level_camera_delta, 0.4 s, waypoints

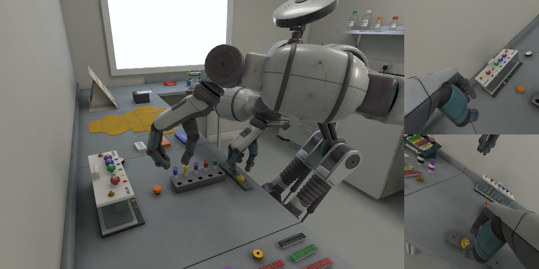R 150 486 786, 0 100 0, -91 0 -42, 22, tips 22 28 153, 23 87 155, 9 54 93. L -65 297 528, 0 100 0, 99 0 16, 26, tips 22 -35 153, 34 -81 155, 9 -81 155. Base. Camera 544, 0 40 92, 100 -1 0

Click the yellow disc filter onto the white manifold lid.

R500519501500501500499t500500500m500500500 L499500500500499499501t500500500m500500500 B500500500
